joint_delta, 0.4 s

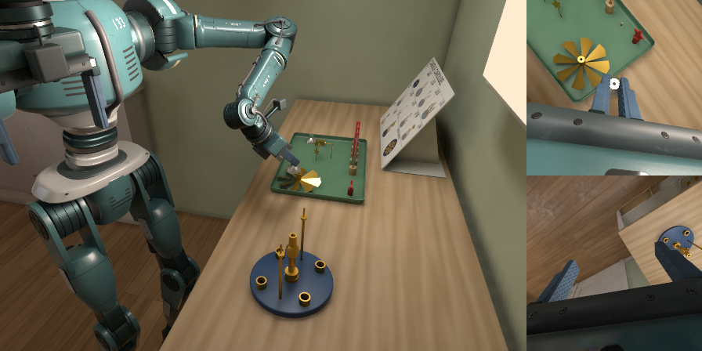R joints 129 56 -100 115 -61 101 -120, 362 -229 404, 0 0 -100, 0 100 0, 110. L joints 86 46 -115 122 45 -102 -38, 413 294 135, 34 58 -74, 87 -50 0, 13. Torso joints 495. Base. Camera 815 -423 598, -48 70 -53, 83 56 -1

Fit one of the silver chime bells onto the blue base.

R501500500499501501500500 L537381527462509540389487 B500500500
